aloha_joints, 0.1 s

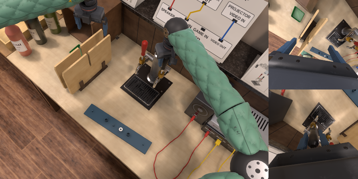R joints -52 137 60 90 116 -88 9, 837 -308 291, 0 0 -100, -49 87 0, 36. L joints 115 23 -99 76 -68 97 -127, 874 42 341, 0 0 -100, 0 -100 0, 110. Torso joints 572. Base. Camera 269 -274 1073, 45 7 -89, 27 -96 6
[2.013, 0.399, -1.723, 1.334, -1.190, 1.686, -2.214, 1.00, -0.915, 2.385, 1.042, 1.563, 2.021, -1.528, 0.159, 0.33, 0.572, 0.000, 0.000, 0.000]

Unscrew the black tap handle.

[2.013, 0.399, -1.722, 1.334, -1.189, 1.686, -2.215, 1.00, -0.871, 2.405, 0.972, 1.563, 2.062, -1.493, 0.655, 0.33, 0.571, 0.000, 0.000, 0.000]
